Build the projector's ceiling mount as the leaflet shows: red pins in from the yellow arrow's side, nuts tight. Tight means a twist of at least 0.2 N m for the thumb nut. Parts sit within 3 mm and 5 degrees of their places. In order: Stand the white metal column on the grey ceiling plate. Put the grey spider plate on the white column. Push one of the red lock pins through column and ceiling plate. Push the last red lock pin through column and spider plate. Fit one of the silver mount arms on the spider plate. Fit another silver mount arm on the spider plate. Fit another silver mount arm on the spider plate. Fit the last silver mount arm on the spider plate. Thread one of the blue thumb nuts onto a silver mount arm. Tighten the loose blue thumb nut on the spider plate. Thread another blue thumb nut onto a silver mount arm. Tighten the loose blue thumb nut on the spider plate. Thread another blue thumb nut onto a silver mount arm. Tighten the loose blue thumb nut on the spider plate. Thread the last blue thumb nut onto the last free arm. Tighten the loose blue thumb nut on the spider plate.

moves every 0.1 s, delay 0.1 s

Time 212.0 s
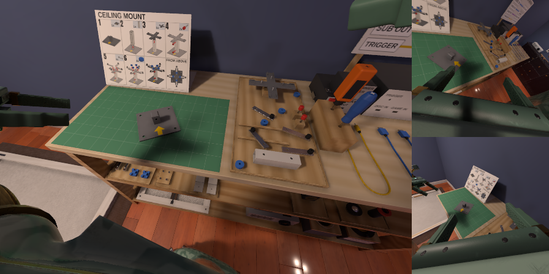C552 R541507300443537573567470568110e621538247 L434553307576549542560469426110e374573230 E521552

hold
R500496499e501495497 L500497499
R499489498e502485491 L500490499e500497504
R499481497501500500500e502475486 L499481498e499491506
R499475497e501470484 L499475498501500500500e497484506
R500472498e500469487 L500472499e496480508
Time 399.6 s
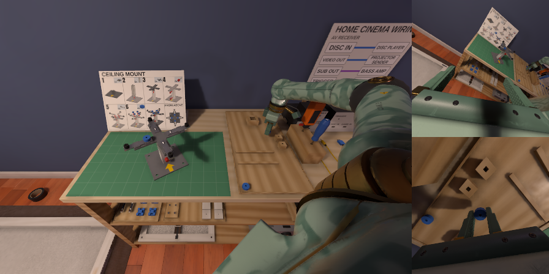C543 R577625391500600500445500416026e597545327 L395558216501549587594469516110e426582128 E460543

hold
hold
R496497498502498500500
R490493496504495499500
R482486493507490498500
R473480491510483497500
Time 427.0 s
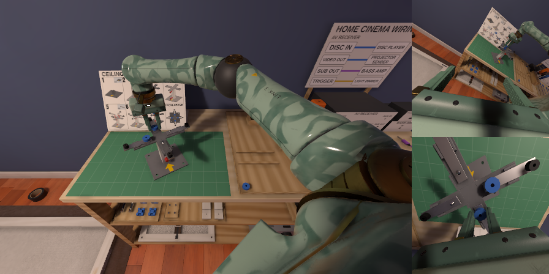C543 R451599366500600500401500490025e517535338 L395558216501549587594469516110e426582128 E460543

R500500500500559500500
R500500500500559501500
R500500500500553501500
R500500500500544501500
R500500500500531500500
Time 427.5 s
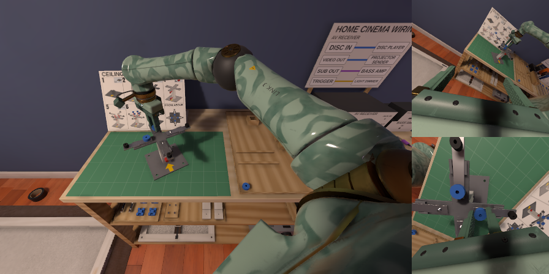C543 R451599366500600500445500584025e515531336 L395558216501549587594469516110e426582128 E460543

hold
R500500500501503501500
hold
R500500500500500500500
hold
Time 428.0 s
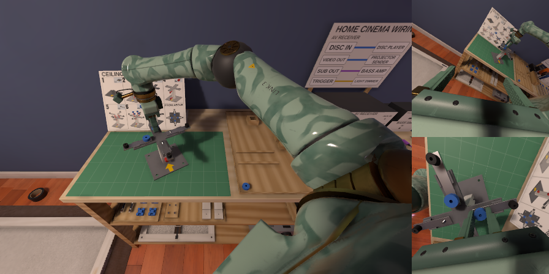C543 R451599366501600500456500590025e515530336 L395558216501549587594469516110e426582128 E460543

hold
hold
R500500500500500501512
hold
hold
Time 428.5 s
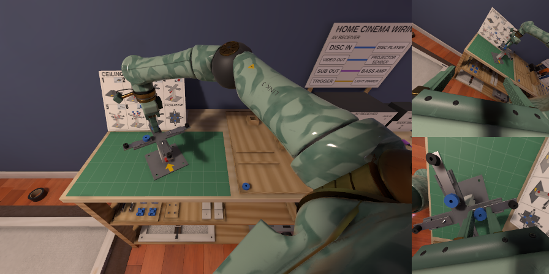C543 R451599366500600500456500590037e515530336 L395558216501549587594469516110e426582128 E460543

hold
R501499500501492500500
R501499500501478500500
R500500499500463499500
R500500500500451499500e500507501
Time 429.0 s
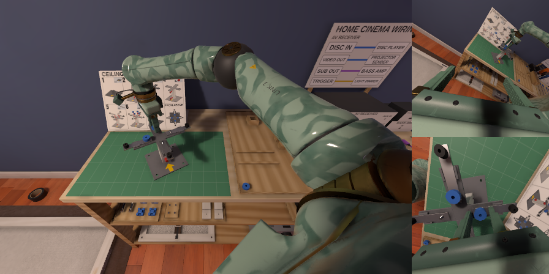C543 R451599366500600500425500566037e516532337 L395558216501549587594469516110e426582128 E460543

R500500500500444500500
R501500500500442500500
R501500500500442499500
R500500500500442499500
R500500499500442499500e501507501
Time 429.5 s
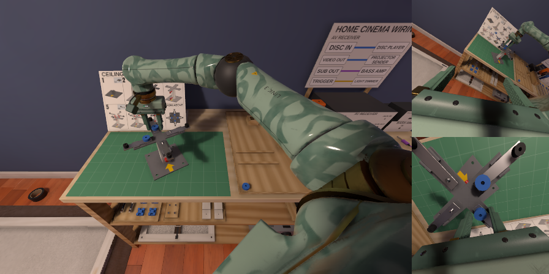C543 R451599367500600500406500467037e517537338 L395558216501549587594469516110e426582128 E460543

R500500499500442500500
R500499500500442500500
R500499500500442499500
R500500500500442499500
R500500499500442500500
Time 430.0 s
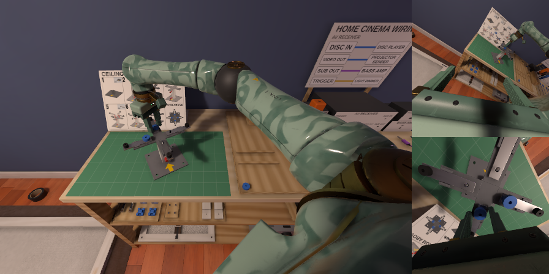C543 R451599366500600500474500404037e517542338 L395557216501549587594469516110e426582128 E460543

R501500500500442500500e501506500
R501500500500442500500
R500499499501442500500
R500500499501442500500
R500499500501442499500
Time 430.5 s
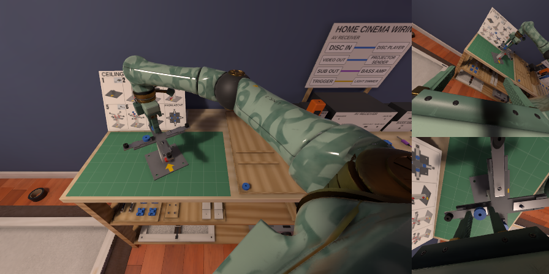C543 R451599366500600500572500430037e518546338 L395558216501549587594469516110e426582128 E460543

R500500500500442499500
R500500499500442500500
R500500500500442500500
R500499500500442500500e499505499
R500500500500442500500
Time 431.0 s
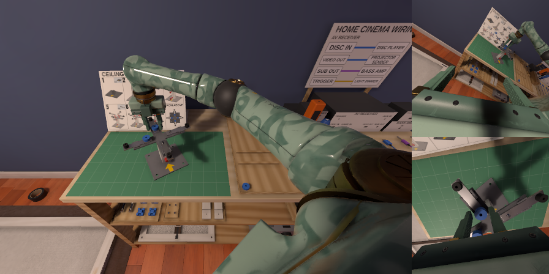C543 R451599367500600500592500539037e517550338 L395558216501549587594469516110e426582127 E460543

R500500500501447500500
R501500499501455500500
R501499500500470500463
R501499500500486500500
hold
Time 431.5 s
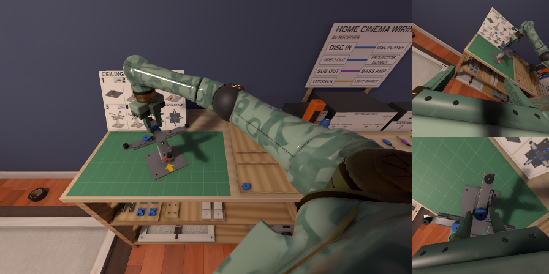C543 R451599367500600500556500583037e517553337 L395558216501549587594469516110e426582128 E460543

hold
R500500500
hold
hold
hold
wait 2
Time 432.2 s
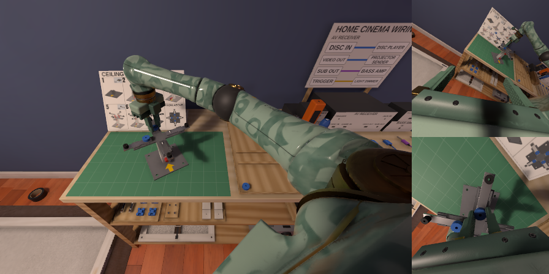C543 R451599367500600500556500583024e516553337 L395558216501549587594469516110e426582128 E460543

R500500500500515500500
R500500500500531500500
R500500500500545500500
R500500500500553500500
R500500500500557501500
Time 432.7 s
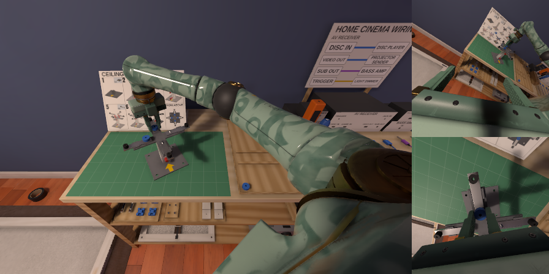C543 R451599367501600501593499537024e516551337 L395558216501549587594469516110e426582128 E460543

R501500499500558501500e504490503
R500500499500558501500
R500500500499558501500
R500500500499558501500
R500500500500558501500
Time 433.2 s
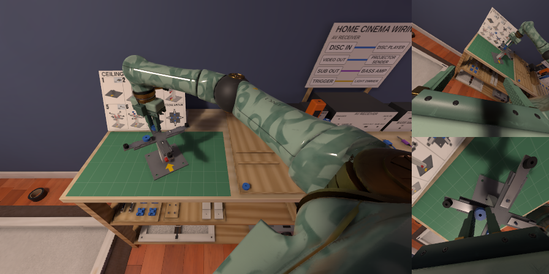C543 R451599367500600500577500436024e517546338 L395558216501549587594469516110e426582128 E460543

R500500500500558500500
R500500500500558501500
R500500500500558501500e501489501
R500500500500558501500
R500500500500558500500
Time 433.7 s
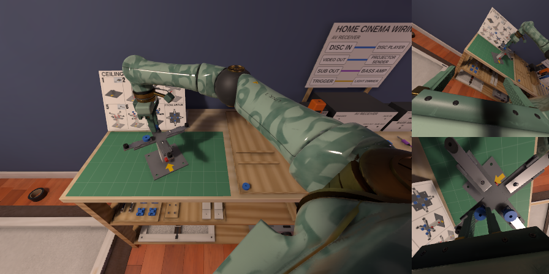C543 R451599367500600500481500402024e517541338 L395557216501549587594469516110e426582128 E460543

R500500500500557500500
R501500500500550501500
R501500500500541501500
R500500500500534500500
R500501500500529500500
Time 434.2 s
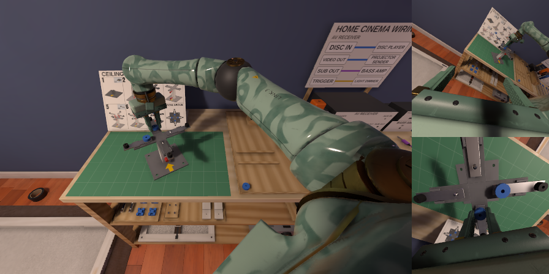C543 R451599367501600500414500449024e517538338 L395557216501549587594469516110e426582128 E460543

R500500499500526501500
R500500500500524501500
R500500500500522500500e499492498
R500500500500520500500
R500500499500518501500
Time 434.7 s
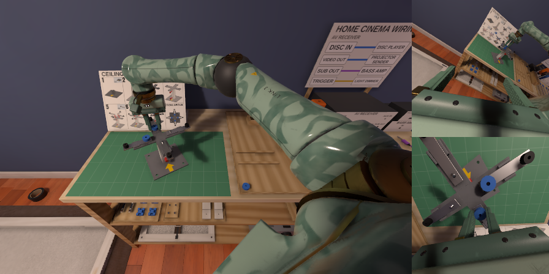C543 R451599367501600500401501490024e516535337 L395558216501549587594469516110e426582128 E460543

R500500500500517501500
R500500500500516501500
R499500499500515501500
R499500499501514501500
R499500499500514501500
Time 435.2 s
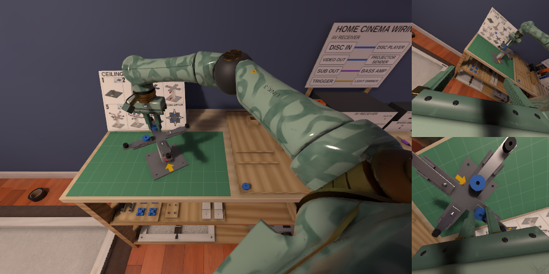C543 R451599367501600500402501520024e516534337 L395558216501549587594469516110e426582128 E460543

R499501500500514501500
R499501499500514501500
R499500499500511501500
R500500500500498500500
hold
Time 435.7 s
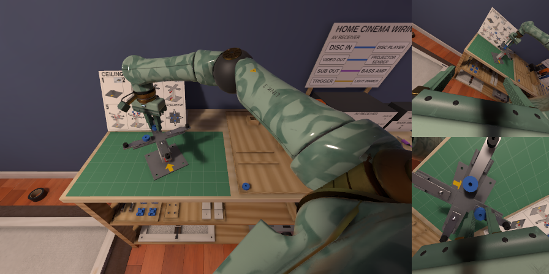C543 R451599367501600500406501533024e516534337 L395558216501549587594469516110e426582127 E460543

hold
hold
hold
R501500500500504500500
R501500500500509500500
R500499500500512500500
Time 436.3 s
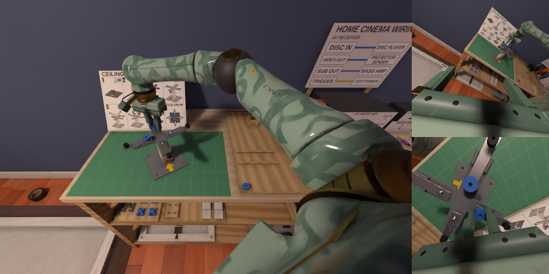C543 R452599367501600500407501536024e516534337 L395558216501549587594469516110e426582128 E460543

R499500499500512500500
hold
R499500499500504500500
hold
hold
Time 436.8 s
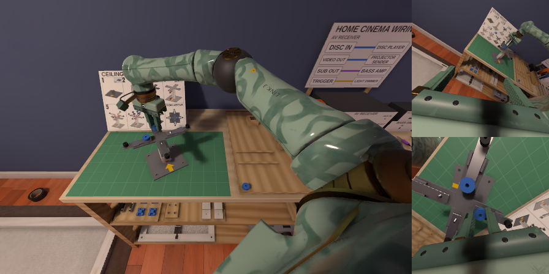C543 R452599367501600500411501545024e516533337 L395558216501549587594469516110e426582128 E460543

R499500499500496500500
R499500499500491500500
R500500499500493500500
R501500499500497500500
hold
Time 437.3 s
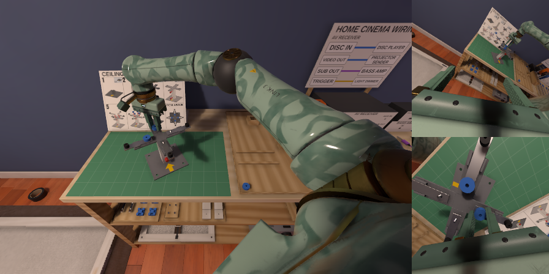C543 R451599367501600500407501538024e516534337 L395558216501549587594469516110e426582128 E460543

hold
R501500500500500500515
hold
hold
R500499500
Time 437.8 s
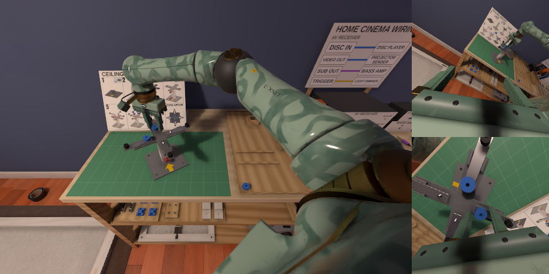C543 R452599367501600500407501538039e517534337 L395558216501549587594469516110e426582127 E460543

hold
hold
hold
R500496500
R500492500
R500485499
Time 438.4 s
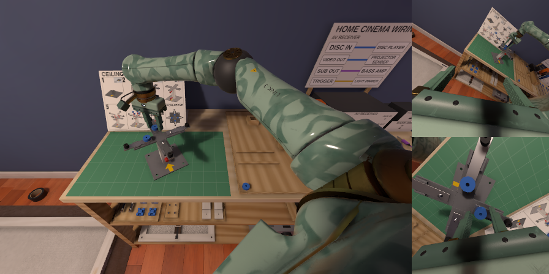C543 R451598367501600500407501538039e516533337 L395558216501549587594469516110e426582127 E460543

R500479499
R501476500
R501476500
R500482500
R500488500
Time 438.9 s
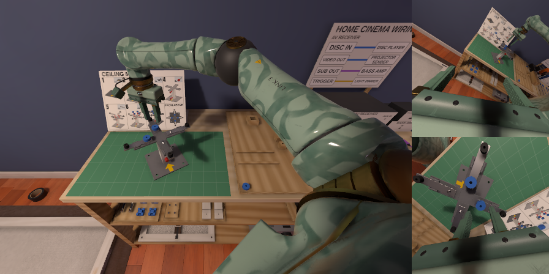C543 R451586367501600500407500538039e517528336 L395558216501549587594469516110e426582128 E460543

hold
hold
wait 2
R500499499
B497496504
B492489510
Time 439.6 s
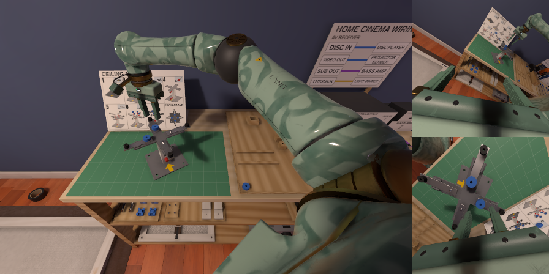C543 R451585367501600500407501538039e517527336 L395558216501549587594469516110e427582127 E460543

B486481517
R503499500500500500500 B481474523
B477468529
B474463533
B472460536
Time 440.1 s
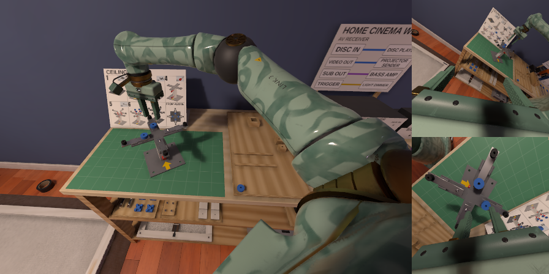C543 R451585367501600500407501538039e517527336 L395558216501549587594469516110e427582128 E461543

B471458538
B470457539
B471458537
B473462534
B476467530
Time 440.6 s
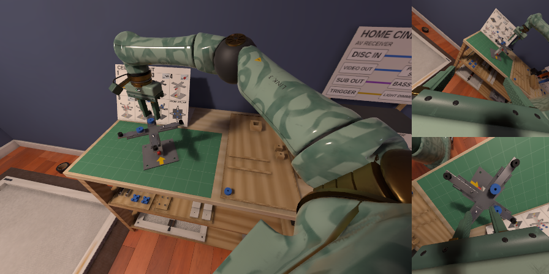C543 R451585367501600500407501538039e516527336 L395557216501549587594469516110e426582128 E460543

B480472525
B485479519
B490487512
R499500500
hold
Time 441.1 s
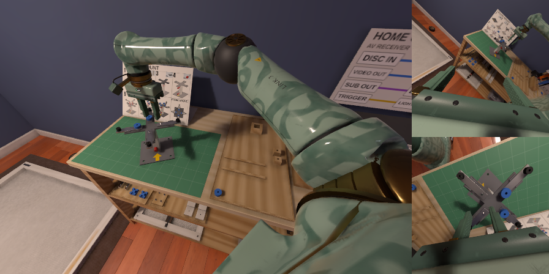C543 R451585367501600500407501537039e516527336 L395557216501549587594469516110e426582128 E460543

hold
hold
hold
hold
hold
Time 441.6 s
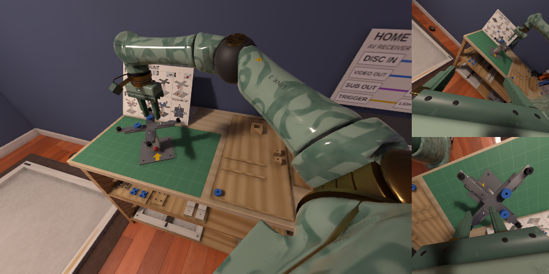C543 R451585367501600500407501538039e516527336 L395558216501549587594469516110e426582128 E460543

R503502498502498502500
R508505495504494504500
R515509491508488507500
R520513487512482509500
R525516482516474509500
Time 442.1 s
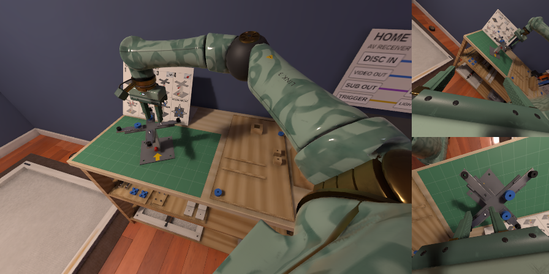C543 R455589364493599509404491525039e532527341 L395558216501549587594469516110e426582127 E460543

R528518479518468507500
R529519476519463503500
R530519476520460499500
R530519476520459494500
R531520476518459489500
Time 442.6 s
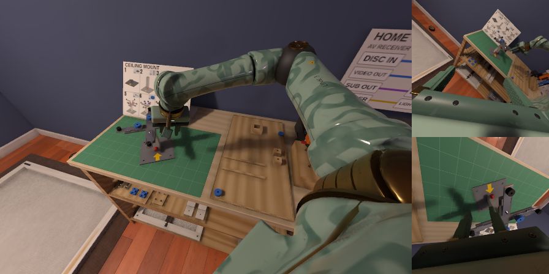C543 R470598353473591531410487458039e557534343 L395558216501549587594469516110e426582128 E460543

R531521476515459485500
R532520476513459483500e519505496
R533521475509459481500
R533521474505460479500
R534522473499461478500
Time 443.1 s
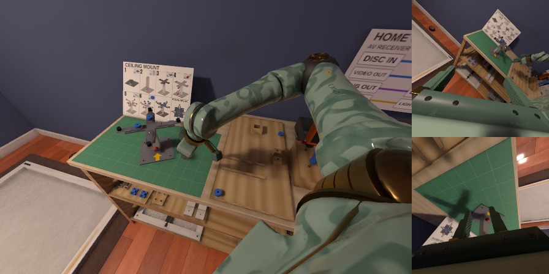C543 R487609340474591532466522409039e568538341 L395558216501549587594469516110e426582128 E460543

R535522472495462479500
R536522469490464480500
R536522467487468481500
R531520469487477486500
R525518473490486491500
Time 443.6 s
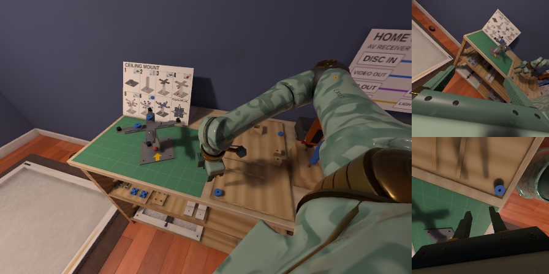C543 R505621324495600507535509407039e573541340 L395558216501549587594469516110e426582128 E460543

R517512480494494495500
R510507487
R504503493
hold
hold
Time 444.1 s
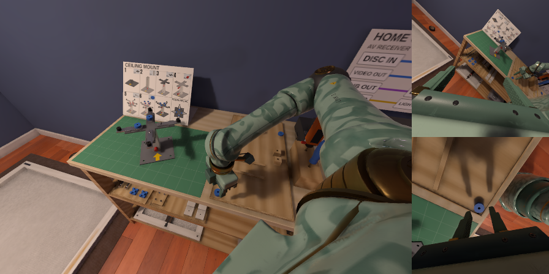C543 R512625316500600500543500410039e574544339 L395558216501549587594469516110e426582128 E460543

hold
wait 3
R500504501
R500508502501499500500
R500513502
R500517502500499501500
